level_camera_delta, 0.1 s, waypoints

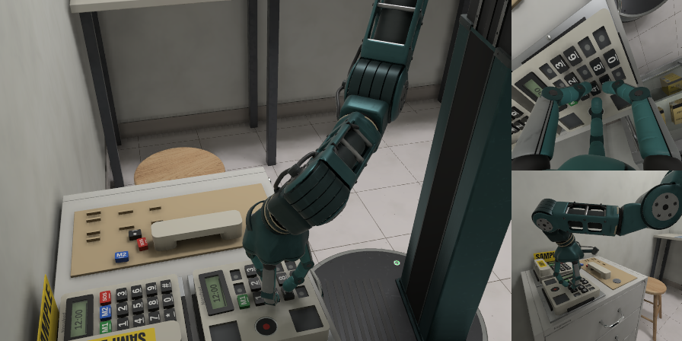R 30 632 563, 3 100 2, 70 -1 -71, 20, tips 0 -18 152, 16 9 152, -16 9 153. Base. Camera 696, 0 58 81, 100 0 0

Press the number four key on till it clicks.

R496500498499500502494t500503500i497499500m503498500 B500500500
